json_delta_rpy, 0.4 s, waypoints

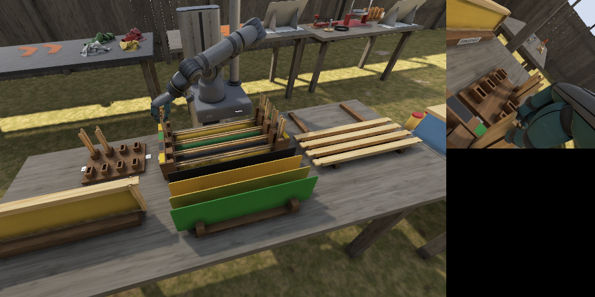R 351 -249 166, -1 -16 -99, 0 -99 16, 5, tips 12 32 105, 19 50 106, 4 49 107. Base. Camera 1029 -165 613, -71 16 -69, 24 97 -3

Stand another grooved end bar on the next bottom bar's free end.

{"arm": {"position": {"x": -0.3, "y": 0.2, "z": -9.0}, "rotation": {"roll": 0.0, "pitch": -0.1, "yaw": 0.0}, "grip": 0.00, "thumb": {"thumb_x": -0.5, "thumb_y": 1.1, "thumb_z": -0.2}, "index": {"index_x": 0.0, "index_y": -1.4, "index_z": 0.0}, "middle": {"middle_x": 0.0, "middle_y": -1.2, "middle_z": -0.4}}, "base": {"forward": -0.1, "left": 0.1, "turn_left": 0.0}}
